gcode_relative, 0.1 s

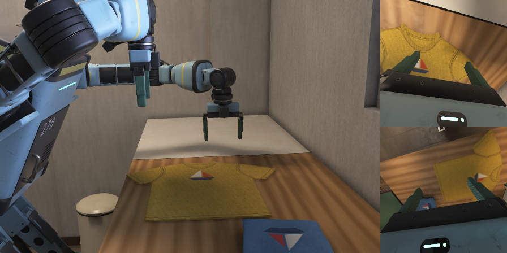R 403 -157 1113, 0 0 -100, 0 100 0, 110. L 641 178 910, -1 0 -100, 100 -1 -1, 110. Base. Camera 500 -1097 1262, 2 97 -24, 100 -3 -3

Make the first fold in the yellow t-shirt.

T1 G91 G1 X4.1 Y-1.4 Z-2.0 A0.0 B0.0 C-1.2 S105.0
T2 G91 G1 X0.0 Y-0.1 Z-1.0 A0.0 B0.0 C0.0 S105.0
